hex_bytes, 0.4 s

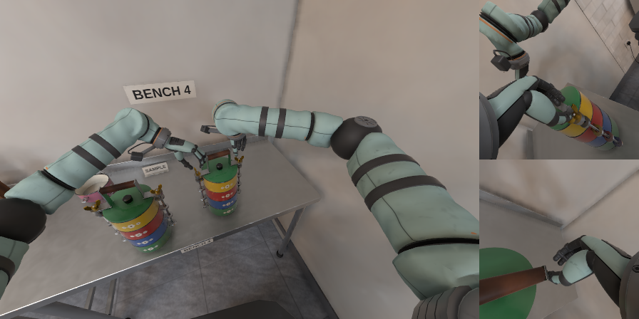R 0 356 472, 0 100 0, 38 0 93, 23, tips 13 22 105, 17 57 105, 4 57 105. L -140 357 388, 26 97 2, -96 26 -7, 23, tips 12 -22 105, 18 -57 105, 3 -57 105. Base. Camera 629, 1 65 76, 100 -1 0

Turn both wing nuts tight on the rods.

7FC7CC7FB80F814376EA08108B37DA8017767E98007A37F580180A8027AA7263A5E778157487E38008767ED8018567F4800800800
